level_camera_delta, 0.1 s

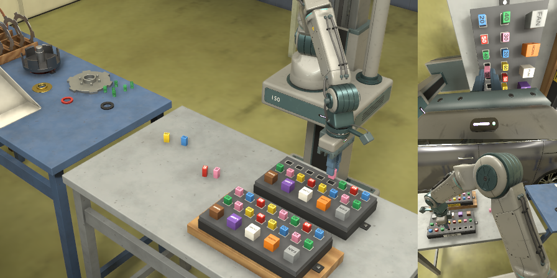R 338 1018 1340, 0 100 0, -66 0 -75, 12. Camera 1107, 0 57 82, 100 0 0

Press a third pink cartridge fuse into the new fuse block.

R500509500499499500488
